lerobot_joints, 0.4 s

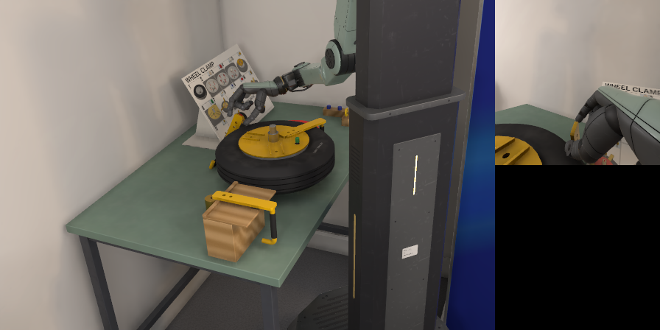R joints 1 8 62 75 -75 -74, 492 235 898, -20 64 -74, 56 69 45, 25, tips 19 25 149, 19 87 150, 8 52 89, -13 49 80. Torso joints 833. Base. Camera -1186 719 1647, 84 -25 -47, -33 -94 -8
{"j1.pos": 0.6, "j2.pos": 8.2, "j3.pos": 62.2, "j4.pos": 75.3, "j5.pos": -74.5, "j6.pos": -73.8, "grip.pos": 22, "thumb_x.pos": 19.1, "thumb_y.pos": 25.2, "thumb_z.pos": 148.8, "index_x.pos": 19.4, "index_y.pos": 87.1, "index_z.pos": 150.0, "middle_x.pos": 8.0, "middle_y.pos": 52.3, "middle_z.pos": 89.4, "ring_x.pos": -13.5, "ring_y.pos": 48.6, "ring_z.pos": 79.6, "t1.pos": 833.5, "forward.pos": 0.0, "left.pos": 0.0, "turn_left.pos": 0.0}

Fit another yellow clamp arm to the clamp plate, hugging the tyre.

{"j1.pos": 0.5, "j2.pos": 8.0, "j3.pos": 62.5, "j4.pos": 75.4, "j5.pos": -74.3, "j6.pos": -73.8, "grip.pos": 9, "thumb_x.pos": 20.7, "thumb_y.pos": 38.9, "thumb_z.pos": 146.2, "index_x.pos": 21.4, "index_y.pos": 73.4, "index_z.pos": 147.6, "middle_x.pos": 8.0, "middle_y.pos": 52.3, "middle_z.pos": 87.4, "ring_x.pos": -13.5, "ring_y.pos": 48.6, "ring_z.pos": 77.6, "t1.pos": 833.4, "forward.pos": 0.1, "left.pos": 0.0, "turn_left.pos": 0.0}
